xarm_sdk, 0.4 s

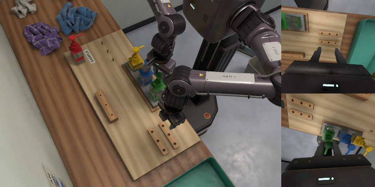R 378 105 254, -4 0 -100, 35 -94 -2, 28. L 453 294 226, 0 0 -100, -1 100 0, 47. Base. Camera 770 558 1168, -26 -40 -88, -86 50 3
right.set_servo_cartesian([377.6, 104.9, 253.5, -179.0, 2.1, 20.7])
right.set_gripper_position(218)
left.set_servo_cartesian([453.0, 294.3, 226.4, 180.0, 0.1, -179.5])
left.set_gripper_position(362)
base.move(0.0, 0.0, 0.0)

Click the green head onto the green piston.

right.set_servo_cartesian([377.8, 104.0, 252.9, -179.0, 2.2, 20.7])
right.set_gripper_position(311)
left.set_servo_cartesian([453.3, 294.3, 225.9, 180.0, 0.1, -179.5])
base.move(-0.1, 0.1, 0.0)
